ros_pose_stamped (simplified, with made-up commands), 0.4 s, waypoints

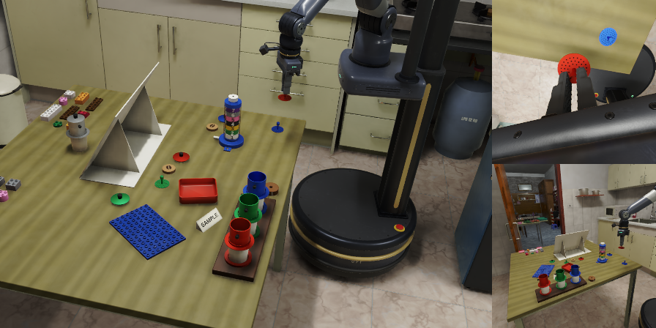R 391 372 994, 0 0 -100, 32 -95 0, 10. Base. Camera 452 2029 1813, 3 -82 -57, -100 -7 5
pose: {position: {x: 0.3907, y: 0.3721, z: 0.9937}, orientation: {x: 0.987, y: 0.162, z: 0.000, w: 0.000}}
gripper: {position: 0.0102}
base: {forward: 0.0000, left: 0.0000, turn_left: 0.000}

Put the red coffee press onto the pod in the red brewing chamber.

pose: {position: {x: 0.3906, y: 0.3715, z: 0.9940}, orientation: {x: 0.987, y: 0.162, z: -0.001, w: 0.000}}
gripper: {position: 0.0086}
base: {forward: -0.0260, left: 0.0257, turn_left: 0.000}
